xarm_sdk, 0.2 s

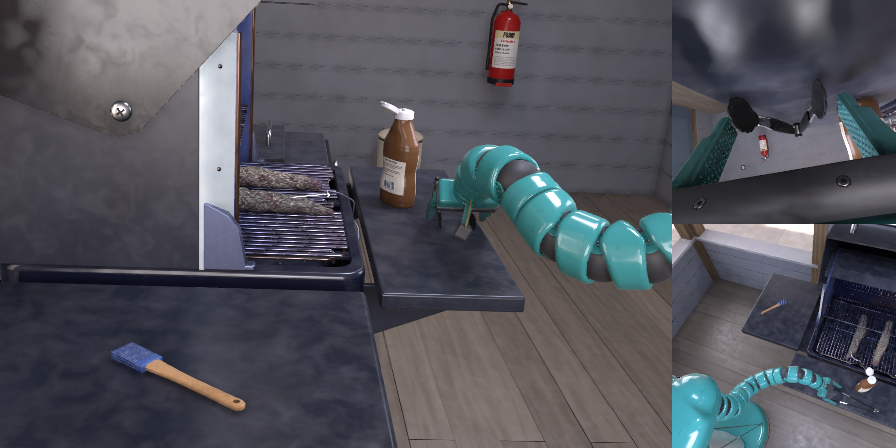R 429 -674 27, -1 -78 -63, 100 -1 0, 92. Camera 775 859 543, -7 -94 -33, -100 6 6
arm.set_servo_cartesian([428.5, -674.1, 26.6, -179.8, 51.0, 89.7])
arm.set_gripper_position(711)

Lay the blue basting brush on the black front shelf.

arm.set_servo_cartesian([432.8, -662.9, 50.8, -179.6, 50.9, 90.3])
